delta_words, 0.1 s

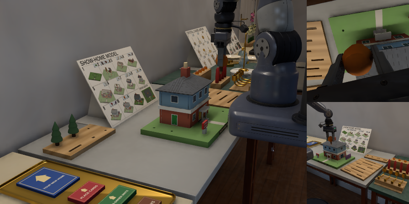R 267 261 1331, -2 100 0, -35 -1 -94, 48. Base. Camera 509, 0 30 95, 100 1 0

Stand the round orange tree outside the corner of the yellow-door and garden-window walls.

R right 21 down 27 away 42 cw 5 tipright 1 close 10 B500500500
